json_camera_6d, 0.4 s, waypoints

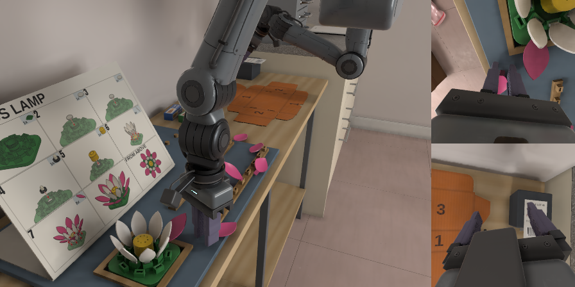R 113 -383 1566, -47 52 71, 19 -72 67, 94. L -18 172 707, 0 89 46, -66 -34 66, 20. Base. Camera 512, 0 -89 -46
{"right": {"position": [0.113, -0.383, 1.566], "rotation": [-0.858, -0.454, -0.240, 0.195, -0.720, 0.666], "gripper": 0.094}, "left": {"position": [-0.018, 0.172, 0.707], "rotation": [-0.747, 0.305, -0.591, -0.665, -0.341, 0.665], "gripper": 0.020}, "base": [0.000, 0.000, 0.000]}

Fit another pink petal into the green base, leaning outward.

{"right": {"position": [0.113, -0.383, 1.567], "rotation": [-0.858, -0.453, -0.240, 0.195, -0.721, 0.665], "gripper": 0.094}, "left": {"position": [-0.018, 0.181, 0.712], "rotation": [-0.747, 0.299, -0.593, -0.665, -0.346, 0.662], "gripper": 0.006}, "base": [0.000, 0.000, 0.000]}
